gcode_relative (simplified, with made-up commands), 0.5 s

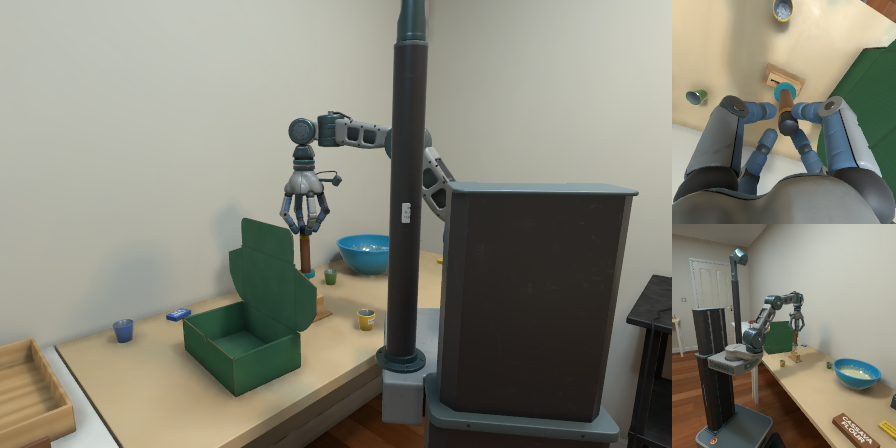R 331 422 275, 1 0 -100, -52 85 0, 35, tips 0 -27 157, 27 0 158, 0 27 158, -26 0 157. Base. Camera -740 189 504, 97 13 -20, 13 -99 0

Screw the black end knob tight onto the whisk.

G91 G1 X0.6 Y-0.6 Z-0.6 A-0.3 B0.1 C11.5 S24.3
M100 (thumb) 0.0 6.5 -0.7
M100 (index) -1.7 0.0 -0.7
M100 (middle) 0.0 -2.9 -0.7
M100 (ring) 7.4 0.0 0.0
